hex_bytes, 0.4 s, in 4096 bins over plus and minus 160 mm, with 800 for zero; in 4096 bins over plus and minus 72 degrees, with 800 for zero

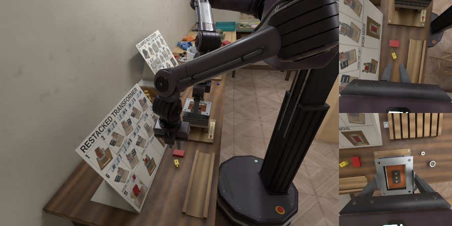R 103 468 737, -6 99 10, 27 -8 96, 99. L -8 487 496, 7 96 25, 96 0 -27, 20. Base. Camera 629, -3 57 82, 100 6 0

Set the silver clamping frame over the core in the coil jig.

8118128528008008002F9800800800800800800D20800800800
